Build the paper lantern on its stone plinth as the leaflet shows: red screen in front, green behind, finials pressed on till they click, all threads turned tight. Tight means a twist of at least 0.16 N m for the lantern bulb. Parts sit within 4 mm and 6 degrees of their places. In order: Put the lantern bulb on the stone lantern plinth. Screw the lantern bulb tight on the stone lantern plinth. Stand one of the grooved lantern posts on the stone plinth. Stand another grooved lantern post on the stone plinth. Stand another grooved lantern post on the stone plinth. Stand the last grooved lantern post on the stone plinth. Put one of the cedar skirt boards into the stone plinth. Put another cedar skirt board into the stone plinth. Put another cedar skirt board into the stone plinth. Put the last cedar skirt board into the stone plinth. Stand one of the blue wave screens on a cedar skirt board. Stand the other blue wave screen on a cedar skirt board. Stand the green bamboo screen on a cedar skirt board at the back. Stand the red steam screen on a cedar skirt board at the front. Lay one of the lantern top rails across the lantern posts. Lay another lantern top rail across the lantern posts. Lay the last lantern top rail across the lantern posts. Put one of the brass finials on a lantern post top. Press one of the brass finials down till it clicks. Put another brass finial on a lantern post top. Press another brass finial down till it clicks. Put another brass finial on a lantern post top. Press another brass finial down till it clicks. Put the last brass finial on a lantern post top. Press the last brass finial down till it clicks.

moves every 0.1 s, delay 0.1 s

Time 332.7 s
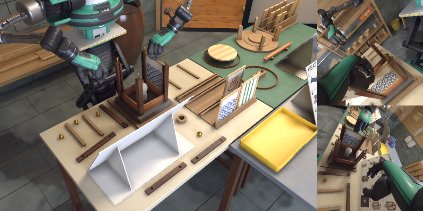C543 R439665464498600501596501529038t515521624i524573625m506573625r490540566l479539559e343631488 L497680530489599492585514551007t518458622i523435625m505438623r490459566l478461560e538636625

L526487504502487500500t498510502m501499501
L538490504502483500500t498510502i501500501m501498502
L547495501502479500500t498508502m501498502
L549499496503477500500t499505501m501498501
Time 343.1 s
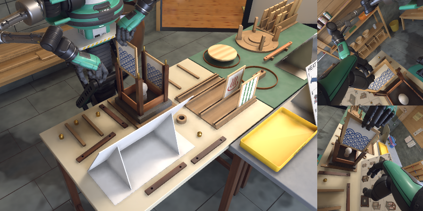C543 R439665464499600501596501529038t515521624i524573625m506573625r490540566l479539559e343630488 L468651504496600503587502550000t517457622i522440624m504444621r490459566l478461560e528623586

L500538500
L500542501e503517504
L499542501e502516503
L500542500e501517503
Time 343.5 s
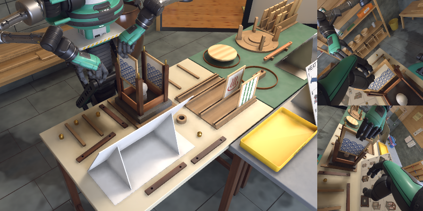C543 R439665464498600501596501529038t515521624i524573625m506573625r490540566l479539559e343630488 L468664504496600503587502549000t517457622i522440624m504444621r490459566l478461560e529628587

L500541500e500517502
L500534500
L499526501
L500513501
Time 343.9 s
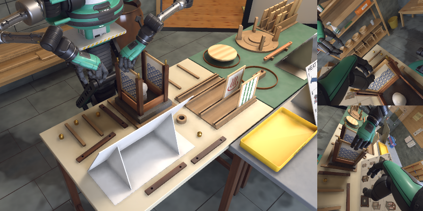C543 R439665464499600501596501529038t515521624i524573625m506573625r490540566l479539559e343630488 L468681504496600503587502549000t517457622i522440624m504444621r490459566l478461560e529635588

L500504500
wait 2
Lt501490496i500506498m500505497
Lt500497498i500502499m500502499
Lt500501500i500499500m500499500
L500498500t500501500i500499500
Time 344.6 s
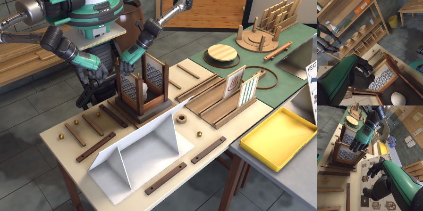C543 R439665464499600501596501529038t515521624i524573625m506573625r490540566l479539559e343630488 L468685504496600502587503549001t518457622i522440624m504443621r490459566l478461560e529637588

L500491500t500501500i500498500m500498500
L501483500t500502500i500497500m500498500
L506478500500497500500t500503500i500497500m500497500
L513478500500494500500t499505501m500497501
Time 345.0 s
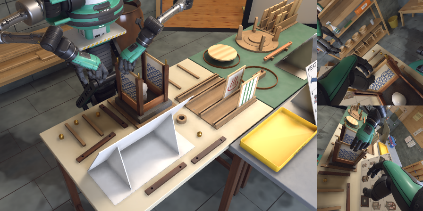C543 R439665464498600501596501529038t515521624i524573625m506573625r490540566l479539559e343630488 L468681504496600502587503550005t518459622i522437624m504441621r490459566l478461560e529636588

L527479500500490500500t498509502i501498501m501496503
L541481500500487500500t498509502i501499501m502496503e510488520
L552484500500485500500t498508502e511489524
L556487500500484500500m501497501e510492525
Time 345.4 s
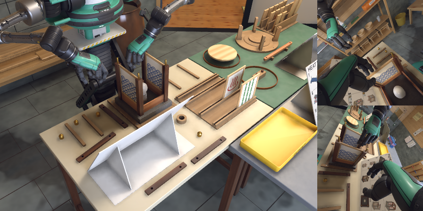C543 R439665464499600501596501529038t515521624i524573625m506573625r490540566l479539559e343630488 L478673504496600502579503561017t516467624i523434625m505437624r490459566l478461560e532631593

L557492501500484499500t499503500i500499500m501498501e508495523
L557494501500484499500
L557497502500483499500
L558500502501483499500
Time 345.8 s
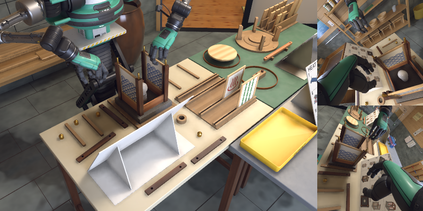C543 R439665464499600501596501529038t515521624i524573625m506573625r490540566l479539559e343630488 L502668504496600500563503578024t515472624i523434625m506434625r490459566l478461560e536629603

L558502503500483499500
L556505503500483499500e503498513
L556507504500482499500e502498512
L555508504500482499500e501500510
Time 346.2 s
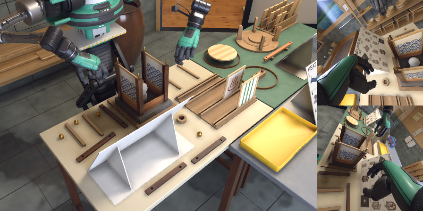C543 R439665464499600501596501529038t515521624i524573625m506573625r490540566l479539559e343630488 L527669505496600500542502591024t515473624i523434625m506434625r490459566l478461560e537629610

L554511505500482499500e501501507
L554514505500482499500
L554514505500481498500
L552514506500480498500
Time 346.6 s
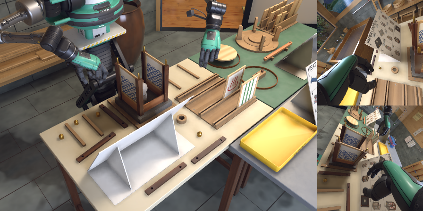C543 R439665464498600501596501529038t515521624i524573625m506573625r490540566l479539559e343630488 L550674507497600499516502599024t515473624i523434625m506434625r490459566l478461560e538630612

L551516507500480499500
L550518507500480499500
L549519507500480498500
L548519507500480498500e499502488
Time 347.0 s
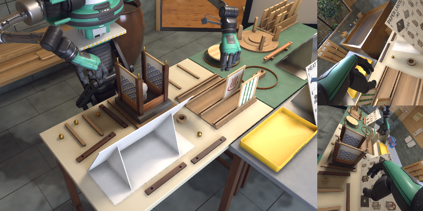C543 R439665464499600501596501529038t515521624i524573625m506573625r490540566l479539559e343630488 L572680510498600498487501599024t515473624i523434625m506434625r490459566l478461560e537632612

L547519507500479499500
L546517507500479499500
L540516507500481498500
L532513506500485498500
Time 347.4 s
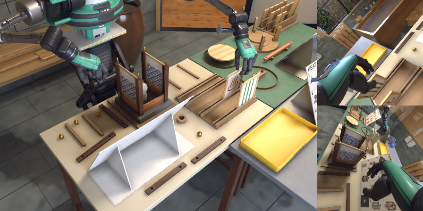C543 R439665464498600501596501529038t515521624i524573625m506573625r490540566l479539559e343630488 L592688513500600498458501591024t515473624i523433625m506434625r490459566l478461560e536634606

L521510503500492499500
L511509501500497499500
L504506500
hold
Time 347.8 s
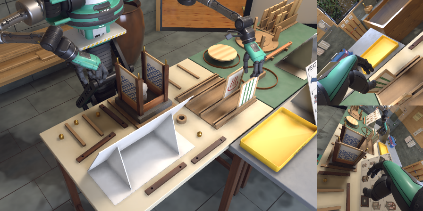C543 R439665464498600501596501529038t515521624i524573625m506573625r490540566l479539559e343630488 L602693515501600498446502584024t515473624i523433625m506434625r490459566l478461560e534636599

hold
L500499500
hold
L500501500
L499509500
L499518500
